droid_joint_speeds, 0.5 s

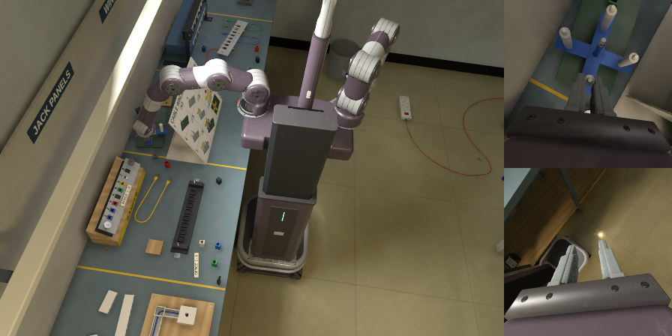R joints 26 -1 63 118 108 30 0, 303 -186 193, 34 37 -87, 73 -68 -1, 36. L joints 105 65 17 74 57 36 43, 50 660 82, 47 16 -87, 32 -95 -1, 14. Torso joints 852. Base. Camera -1091 140 1553, 57 1 -82, 11 -99 6

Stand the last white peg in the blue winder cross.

[0.00, 0.00, 0.00, 0.00, 0.00, 0.00, 0.00, 0.62, 0.00, 0.04, 0.00, -0.04, 0.01, -0.01, -0.01, 1.00, 0.000, 0.000, 0.000, 0.000]
